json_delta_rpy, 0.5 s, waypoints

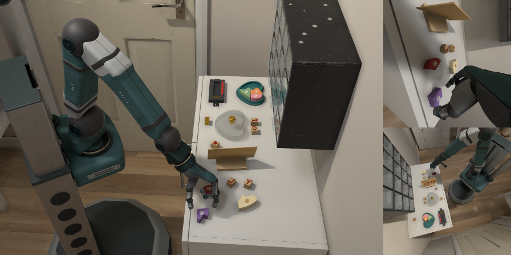R 281 -391 846, -28 -46 -84, 94 -30 -15, 37, tips 15 11 125, 15 82 126, 6 43 74. Base. Camera -44 -1013 1855, 31 65 -70, 89 -45 -2

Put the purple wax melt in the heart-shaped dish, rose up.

{"arm": {"position": {"x": 1.6, "y": -2.6, "z": -21.0}, "rotation": {"roll": 1.5, "pitch": -0.7, "yaw": -2.0}, "grip": 0.28, "thumb": {"thumb_x": 0.1, "thumb_y": 7.0, "thumb_z": 0.0}, "index": {"index_x": 0.0, "index_y": -8.4, "index_z": 0.0}, "middle": {"middle_x": 0.4, "middle_y": 0.0, "middle_z": -0.2}}}
